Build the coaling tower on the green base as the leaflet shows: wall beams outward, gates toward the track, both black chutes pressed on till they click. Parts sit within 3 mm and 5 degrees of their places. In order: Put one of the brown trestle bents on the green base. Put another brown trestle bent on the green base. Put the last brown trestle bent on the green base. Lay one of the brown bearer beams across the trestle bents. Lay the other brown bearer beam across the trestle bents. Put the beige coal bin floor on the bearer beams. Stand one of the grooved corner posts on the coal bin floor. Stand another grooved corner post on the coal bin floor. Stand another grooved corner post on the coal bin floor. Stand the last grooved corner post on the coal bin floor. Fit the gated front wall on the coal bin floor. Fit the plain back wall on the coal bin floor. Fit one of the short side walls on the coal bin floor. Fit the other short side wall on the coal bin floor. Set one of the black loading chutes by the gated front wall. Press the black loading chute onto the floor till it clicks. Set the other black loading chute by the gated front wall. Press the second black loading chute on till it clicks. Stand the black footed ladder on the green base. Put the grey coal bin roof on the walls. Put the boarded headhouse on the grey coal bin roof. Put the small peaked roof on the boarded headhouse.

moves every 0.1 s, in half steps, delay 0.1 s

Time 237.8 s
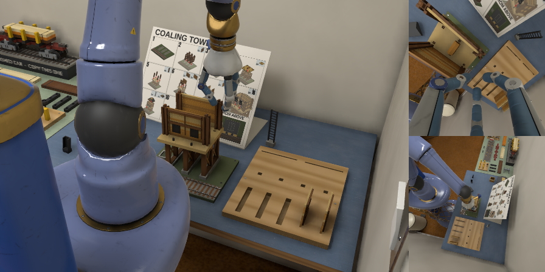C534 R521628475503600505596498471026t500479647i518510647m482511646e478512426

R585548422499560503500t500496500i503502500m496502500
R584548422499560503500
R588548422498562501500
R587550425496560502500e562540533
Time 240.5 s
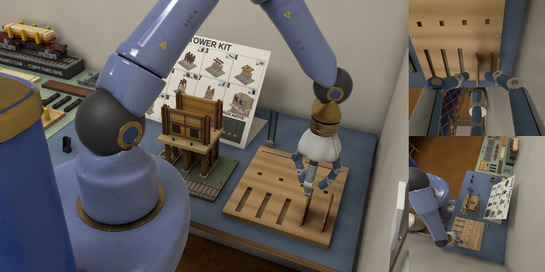C534 R569654432499600501562501421034t500475647i521512647m478513646e515530432

R503498501501450502500
R503500501501458502500
R502500499502470499500
R500500500502482499500
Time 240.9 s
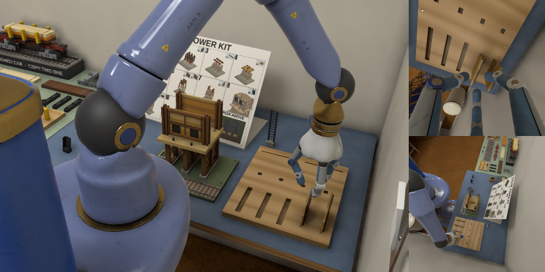C534 R570654432498600500587502450034t500475647i521512647m478513646e517530429

R500502500500490500500
hold
hold
hold
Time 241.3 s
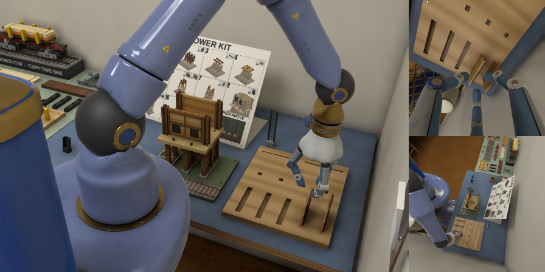C534 R570655432499600501591502459034t500475647i521512647m478513646e518529428

hold
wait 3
R500500500500508500500
R500500500500516500500
R498500501498530501500
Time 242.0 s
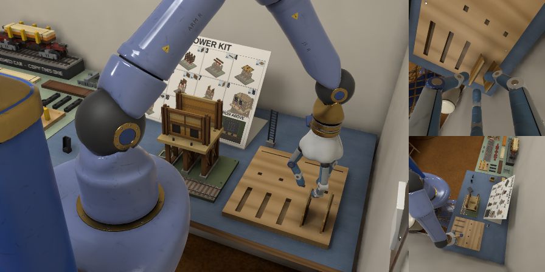C534 R570655432499600501589502455034t500475647i521512647m478513646e518530428

R498500501498544501500
R498500501497552499500
R496500502496556500500
R497500504496560500500
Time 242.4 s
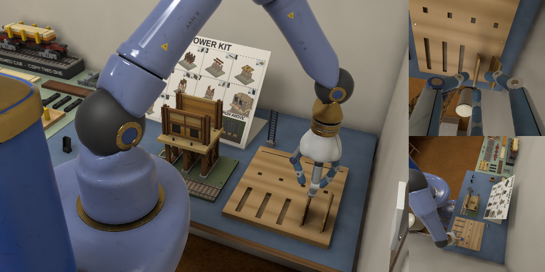C534 R569655432499600499569501428034t500475647i521512647m478513646e516530431

R499500503497560499500
R498500501496556497500
R498500501496552497500
R498500501497542499500
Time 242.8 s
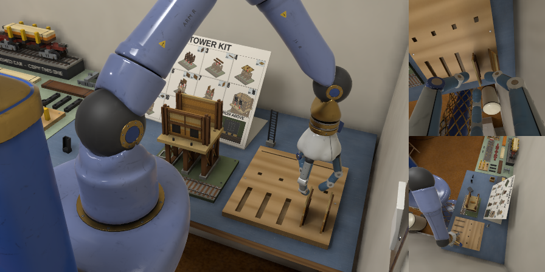C534 R569655432499600497531498405034t500475647i521512647m478513646e514532437

R498500501497530499500
R498502501499520498500
R498502501500510500500
R500502500500504500500
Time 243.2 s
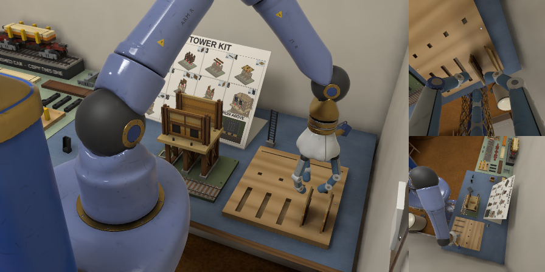C534 R569655433499600496510497401034t500475647i521512647m478513646e512534440

hold
hold
hold
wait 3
R501498497500492500500
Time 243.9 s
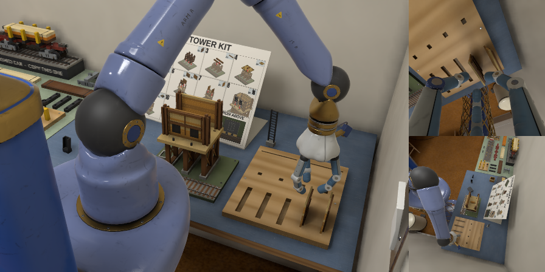C534 R569655433499600496509496401034t500475647i521512647m478513646e512534440

R501498497501482502500
R502498499501470502500
R502498499503458501500
R502498499503448501500
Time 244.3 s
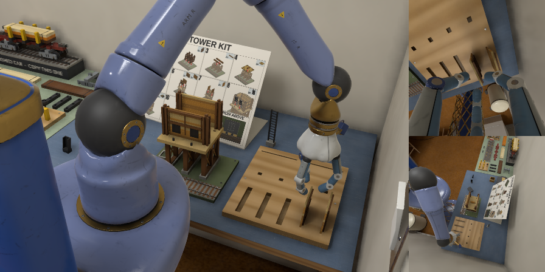C534 R569655432499600497527497404034t500475647i521512647m478513646e513533439

R504496498504442503500
R504496498504440503500
R501498497504440500500
R501498497504442500500
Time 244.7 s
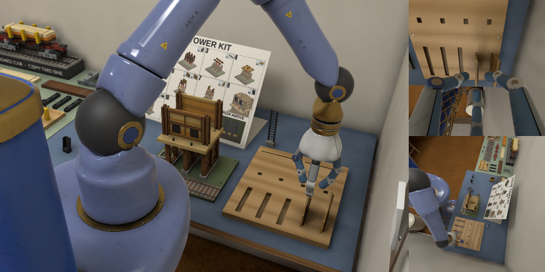C534 R570654432498600499565500424034t500475647i521512647m478513646e515531434

R502498499503446501500
R503498501503458501500
R500498500503470501500
R500500500500482500500
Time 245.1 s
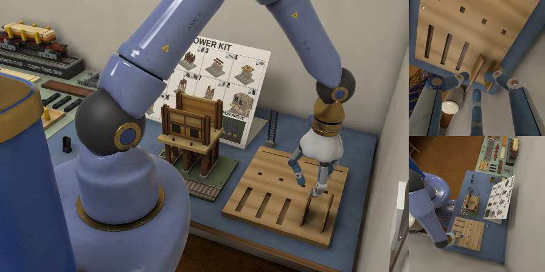C534 R570654432498600501588502453034t500475647i521512647m478513646e517530429

R500502500500490500500
hold
hold
R500500500500500500500
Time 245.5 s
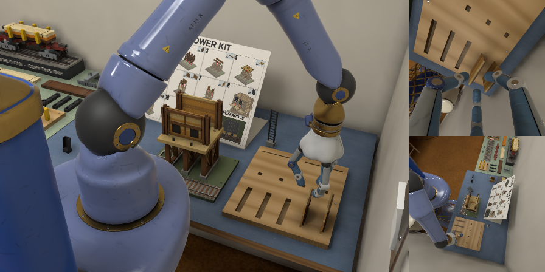C534 R570654432498600501591502459034t500475647i521512647m478513646e518530428

R500500500
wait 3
R502500499500508500500
R505500497500518500500
R509500495500530500500
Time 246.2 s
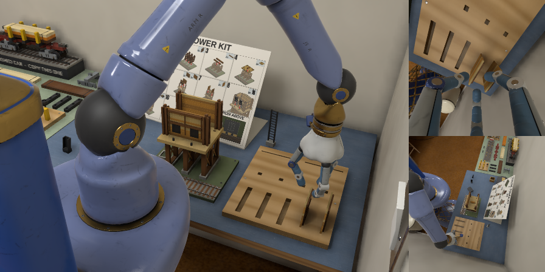C534 R570655432498600501589502455034t500475647i521512647m478513646e518530428

R513502495500542500500
R517502493499552498500
R519500493497558499500
R519498493500560500500
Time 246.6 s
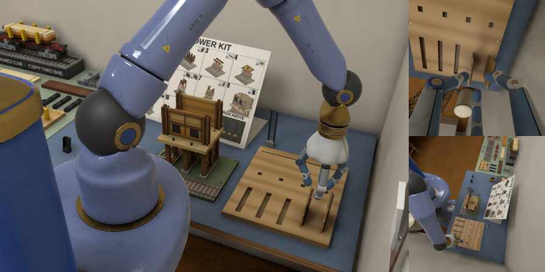C534 R573655430499600501569501428034t500475647i521512647m478513646e519531430

R518500491500558500500
R518500491499556498500
R517498493499552498500
R512500494499542498500
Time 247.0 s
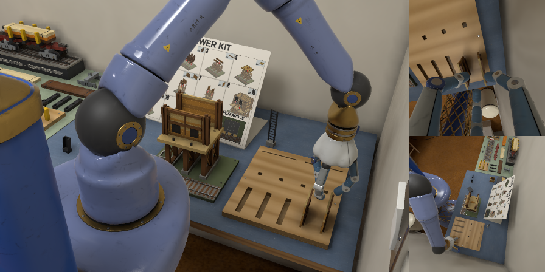C534 R577655428500600501532501405034t500475647i521512647m478513646e519534433

R509500495500530500500
R506500499500518500500
R504502498500510500500
hold
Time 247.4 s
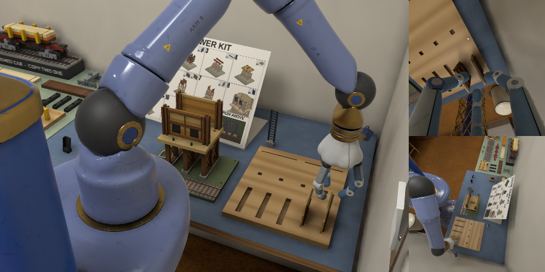C534 R579655428500600501512501401034t500475647i521512647m478513646e520536435

hold
hold
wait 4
R503512501499502498500
R503526501
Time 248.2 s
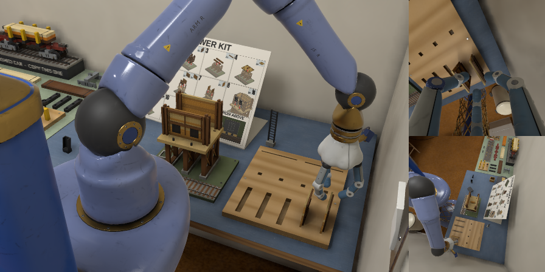C534 R579655427500600501511501401034t500475647i521512647m478513646e520536435

R502532499
R499530498
R500522500
R500514500
